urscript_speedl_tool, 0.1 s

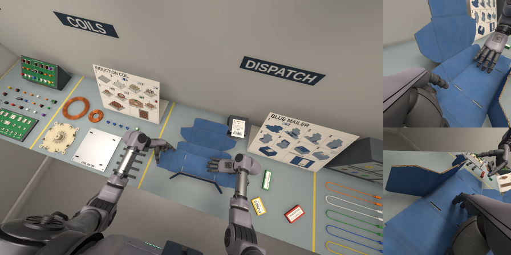R 186 932 77, 1 100 -3, -99 1 14, 96, tips 15 -38 106, 29 131 106, 5 136 104, -19 133 102, -45 124 83. L -146 846 156, 28 75 -59, -71 -25 -66, 71, tips 15 12 123, 26 -105 124, 5 -44 75, -11 -40 66, -27 -38 60. Base. Camera 1788, 0 93 36, 100 0 0

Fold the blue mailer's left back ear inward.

speedl(in_tool([0.000, 0.000, 0.000, 0.00, 0.00, 0.00]), a=5) # right
rq_move(0) # right
set_thumb([0.000, 0.000, 0.000]) # right
set_index([0.000, 0.002, -0.011]) # right
set_middle([0.000, 0.000, 0.000]) # right
set_ring([0.000, 0.000, 0.000]) # right
set_little([0.000, 0.000, 0.000]) # right
speedl(in_tool([-0.124, -0.075, -0.060, -0.26, 0.20, -0.33]), a=5) # left
rq_move(65) # left
set_thumb([0.000, 0.000, 0.000]) # left
set_index([0.000, 0.000, 0.000]) # left
set_middle([0.000, 0.000, 0.000]) # left
set_ring([0.000, 0.000, 0.000]) # left
set_little([0.000, 0.000, 0.000]) # left
set_base([0.000, 0.000, 0.00])
